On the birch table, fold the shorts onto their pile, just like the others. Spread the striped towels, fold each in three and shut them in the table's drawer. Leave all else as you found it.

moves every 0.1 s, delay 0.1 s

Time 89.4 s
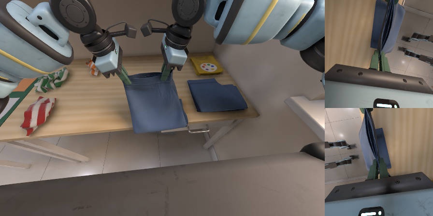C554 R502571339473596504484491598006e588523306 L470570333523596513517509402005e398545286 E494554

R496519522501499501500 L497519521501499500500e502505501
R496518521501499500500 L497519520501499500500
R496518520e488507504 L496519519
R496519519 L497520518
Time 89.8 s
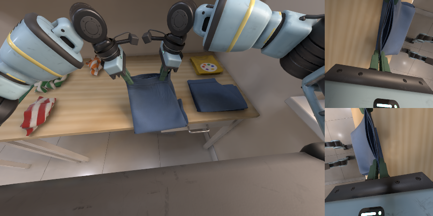C554 R501578347473596504482491598006e584527308 L468577341523596514518510402005e399547287 E494554

R497520519 L497520518500499500500
R497521518 L497521517e506513501
R496520517 L497521516e507514501
R496521516501499500500 L498521515501499500500
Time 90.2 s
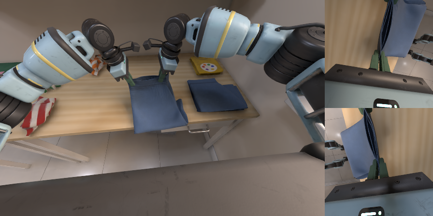C554 R499588355473596504482491598006e578532310 L467586349523596514518510402005e402551288 E494554

R497522516 L498522514
R498522514 L498522513
R498518511 L498518511
R498513507 L498514507500499500500
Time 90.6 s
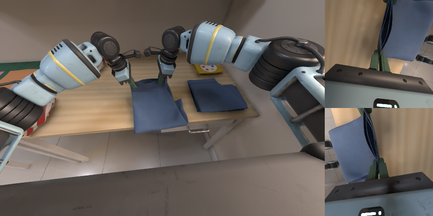C554 R498598362473596505481490598006e573538311 L465596355523596515519510402005e405556288 E494554

R499506504 L499508503
R500501501
hold
hold
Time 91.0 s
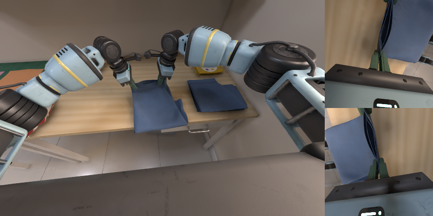C554 R497600363473596505481490598006e571540311 L465599357523596515519511402005e406558289 E494554

hold
hold
R501502497 L500501497
R501504493 L501504493
R501507490 L501507490
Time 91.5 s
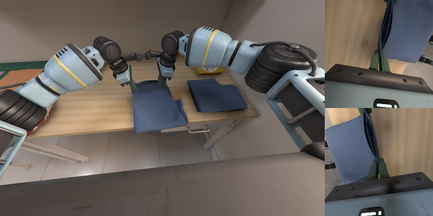C554 R498601362473596505482490598006e572540311 L465599356523596515519511402005e406558288 E494554

R501509489 L501509489
R501511492 L501511492
R501512496499499500500e501503500 L501512496
R500513499 L500514498499500499500
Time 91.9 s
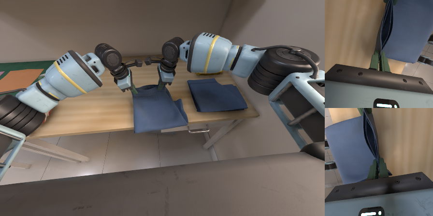C554 R498605358473596505481490598006e575542311 L466604352523596515519511402005e403561287 E494554

R500515500499500500500 L500516499498500499500
R500517500498500500500 L500516500
R500517500 L500517500499500500500
R500516500499500500500 L500517500498500500500
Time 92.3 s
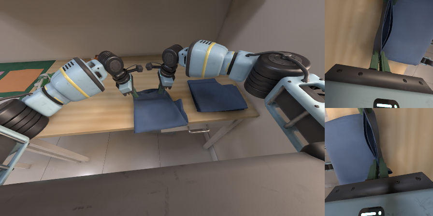C554 R498613358473596502481492598006e573546311 L466611352523596513519508402005e404565286 E494554

R500516500498500500500 L500516501
R500515502498500499500 L500515502498499499500
R499514503497500499500 L499514502497499499500e505502502
R499513505497500500500 L499513504496500499500
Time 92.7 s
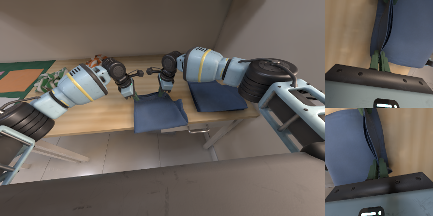C554 R498620359474597499481496598006e570551310 L466618352524597510520505402005e406567286 E494554

R499512506497500500500 L499512506497500500500
R499510505497500499500 L500510505497500500500
R499507504 L500507504
R499504502499500500500
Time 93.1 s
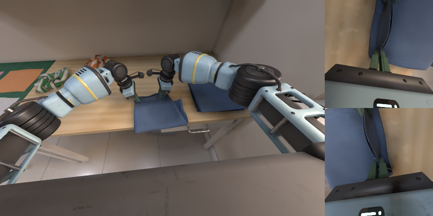C554 R498624361475597495481500598006e564554310 L465623355525597506519501402005e410568287 E494554

hold
hold
L499501500
hold
hold
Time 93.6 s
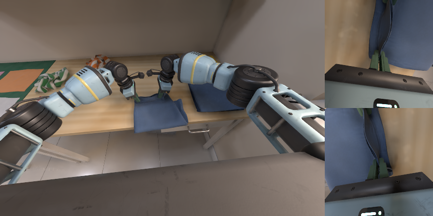C554 R498624361474597495481500598006e564554310 L465623355525597506520501402005e410568287 E494554

hold
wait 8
R500500503502500500500 L500500504501500500500
R499500506504501501500 L500500507503500500500
R499500510506501501500 L500500510506501501500
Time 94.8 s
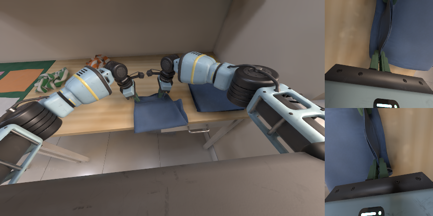C554 R497624362474597497481498598006e564554310 L465623356525597507519502402005e410568287 E494554

R500500511508501501500e505495501 L499500512508501502500
R500499512509502501500 L499499514509501501500
R500500512508502502500 L499499514509502501500
R499500511508501502500 L500500513508502501500
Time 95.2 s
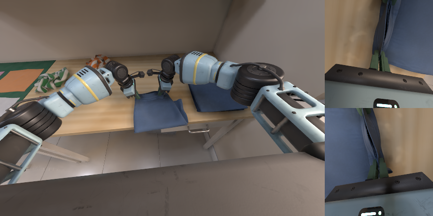C554 R497624367473596509484486598006e566552310 L465622361523596518517514403005e410568287 E494554

R501500511508502501500 L500501513508502501500
R501500510508503501500 L500501513508502502500
R501500510508503501500 L500501513508502501500
R501501510508503501500 L501501513508503501500
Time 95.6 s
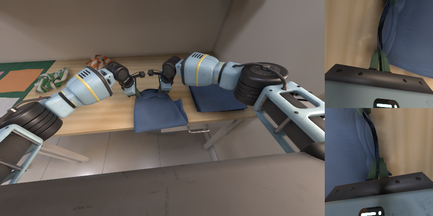C554 R497624371471593521487474596006e569552310 L465622367522593528514526404005e410568287 E494554

R501501509508503501500 L501501513508503501500
R501501507507502501500 L501501511507502501500
R501500505505502501500 L500501508505502500500
L500501504503501500500
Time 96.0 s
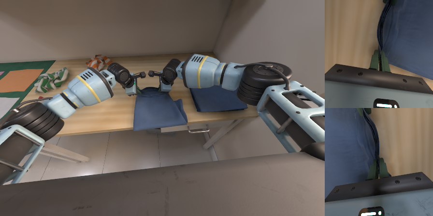C554 R498624375471590532491464593006e571552310 L465623372522590537509536407005e411569287 E494554

hold
hold
B502500500
B510500500
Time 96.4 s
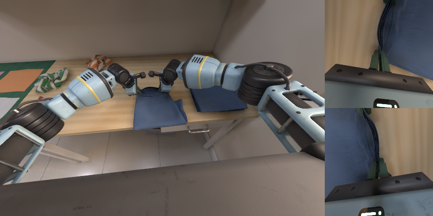C554 R498624375471590533492463593006e571552310 L465623372522590538509537408005e411569287 E494554

R499501501 B523500500
B533500500
B532500501
B521500501
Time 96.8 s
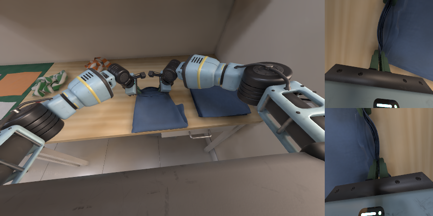C555 R498625375471590533492463593006e571552309 L465623372522590538509537407005e411569286 E494554

R500497497501500500500
L501497496
hold
hold
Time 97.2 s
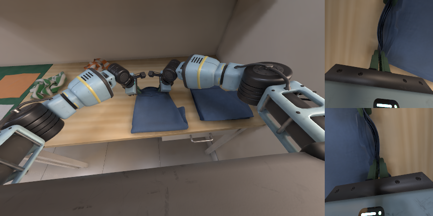C554 R498624375471589534492463592006e571552311 L465623373522590539509538408005e411569288 E494554

R500502502
hold
hold
hold
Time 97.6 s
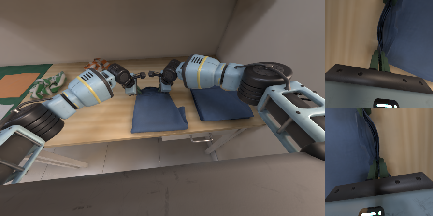C554 R498624375471590534492463592006e571552310 L465623372522590538509537408005e411569287 E494554

hold
L500500500
R500498500 L500498500
R500491498499500500500 L500491499499500500500
